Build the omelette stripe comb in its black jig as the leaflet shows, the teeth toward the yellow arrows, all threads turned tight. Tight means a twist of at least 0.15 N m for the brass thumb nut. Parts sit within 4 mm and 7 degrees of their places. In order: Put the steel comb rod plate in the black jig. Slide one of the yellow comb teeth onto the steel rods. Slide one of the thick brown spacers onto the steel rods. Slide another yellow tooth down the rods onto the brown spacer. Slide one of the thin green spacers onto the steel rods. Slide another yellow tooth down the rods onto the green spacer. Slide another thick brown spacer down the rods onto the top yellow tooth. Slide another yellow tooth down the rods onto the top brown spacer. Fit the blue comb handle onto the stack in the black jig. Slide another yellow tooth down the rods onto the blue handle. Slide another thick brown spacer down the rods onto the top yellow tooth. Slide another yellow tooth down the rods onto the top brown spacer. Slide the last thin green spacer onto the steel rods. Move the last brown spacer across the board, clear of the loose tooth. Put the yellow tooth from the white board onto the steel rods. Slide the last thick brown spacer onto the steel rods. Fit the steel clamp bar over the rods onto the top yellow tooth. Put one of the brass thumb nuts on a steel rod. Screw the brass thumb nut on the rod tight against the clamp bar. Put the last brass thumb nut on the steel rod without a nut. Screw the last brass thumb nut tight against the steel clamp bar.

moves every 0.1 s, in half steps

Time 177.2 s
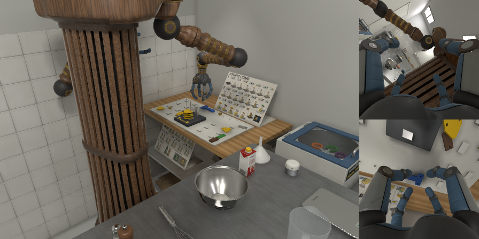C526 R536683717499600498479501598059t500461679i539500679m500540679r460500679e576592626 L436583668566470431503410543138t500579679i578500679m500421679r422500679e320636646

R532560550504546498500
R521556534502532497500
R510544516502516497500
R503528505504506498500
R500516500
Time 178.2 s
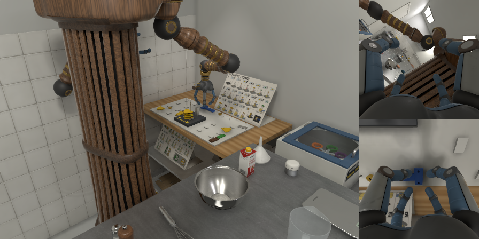C526 R543700728500600500512500599059t500461679i539500679m500540679r460500679e569601631 L436583668566470431503410543138t500579679i578500679m500421679r422500679e319636646

R498530496e490508510
R497524498t500504499i498500500m500498500r503500500
R500516497t500506499i495500500m500496500r505500500
R500508497t500506500m500495500
Rt500504500i495500500m500495500r505500500
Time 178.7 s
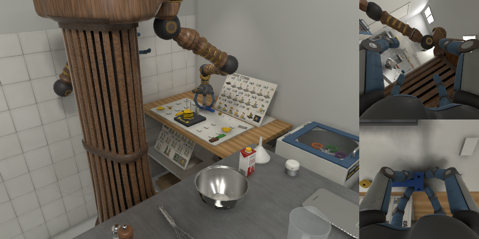C526 R543706728500600500512500599053t500465678i537500679m500537679r463500679e567602632 L436583668566470431503410543138t500579679i578500679m500421679r422500679e319636646

R498498499t500504500i495500500m500495500r505500500
Rt500505500i495500500m500495500r505500500
Ri495500500m500495500r505500500
Rt500505500i495500500m500495500r505500500
Rt500501499i498499499m500499499r502500499
Rt500504498i494499497m500495497r506500497
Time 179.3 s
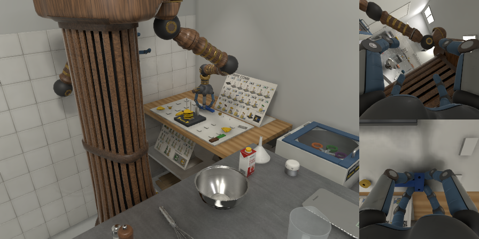C526 R543706728500600500512500599040t500471679i531501680m500531679r469500680e567602632 L436583668566470431503410543138t500579679i578500679m500421679r422500679e319636646

Rt500507496i489499494m500490495r511500494
Rt500510495i486499493m500487494r514500493
Rt500509496i487499494m499489496
Ri488497495m497492497
Rm495494497
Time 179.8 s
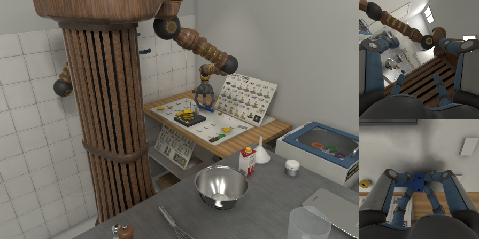C526 R543706728500600500512500599034t500472678i527503677m503526677r471500678e567603632 L436583668566470431503410543138t500579679i578500679m500421679r422500679e319636646

Ri492494496m494494497
hold
R500492497
R500486497i492493496m493494497
R500482497
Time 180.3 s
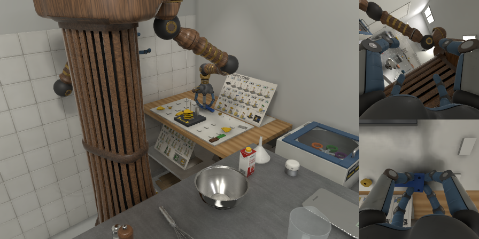C526 R543705728500600500512500599034t500472678i527503677m502526677r470499678e567602631 L436583668566470431503410543138t500579679i578500679m500421679r422500679e319636646

R500482497t500509496i492492497m493495498
R500484497
R498486499
R498490499i492491497m492495498r513502494
hold
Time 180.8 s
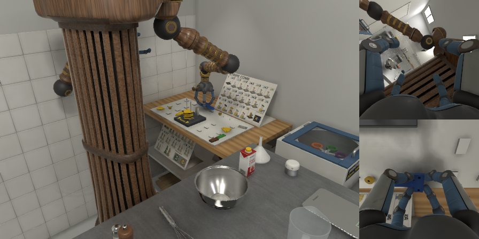C526 R543701728500600500512500599034t500472678i527502678m502526677r470499678e568601631 L436583668566470431503410543138t500579679i578500679m500421679r422500679e319636646

hold
R500480497
R496460492500494500500
R487446474498478499500e524470489
R475442457498462499500e532464479
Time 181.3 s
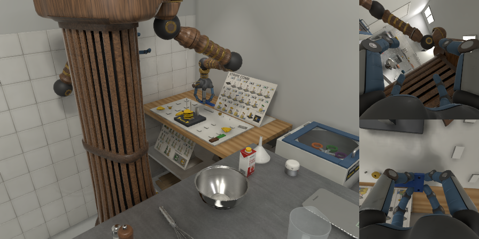C526 R541692724501600500500500600034t500472678i527502678m502526677r470499678e572597629 L436583668566469431503410543138t500579679i578500679m500421679r422500679e319636646

R465442444500450500500e535462472
R461442433500440500500e535462469
R458444431497436500500e532458472
R458444431497436500500e530454478
R459444432497436500500e529452479
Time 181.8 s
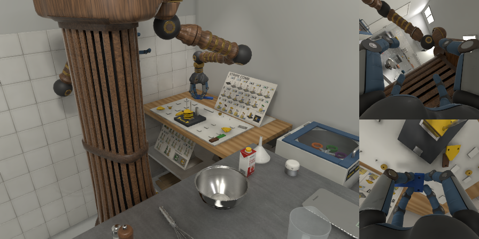C526 R530677707501600501446500584034t500472678i527502678m502526677r470499678e581586620 L436583668566470431503410543138t500579679i578500679m500421679r422500679e319636646

R459444432496438502500e526450483
R458446431496438502500e524448486
R458448431497436500500e521450489
R456458430497436500500e517456491
R459470432497438500500e515456494
